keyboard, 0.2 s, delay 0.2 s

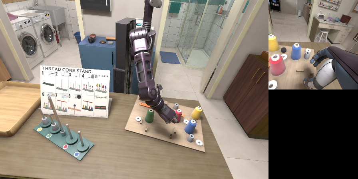R 217 534 476, 27 90 34, 77 1 -64, 38, tips 12 14 104, 20 65 105, 5 64 105, -8 34 55, -18 33 50. Base. Camera 1516, 5 61 79, 100 -7 0

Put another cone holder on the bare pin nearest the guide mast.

> d35 f18 s13 i1 e7 l2
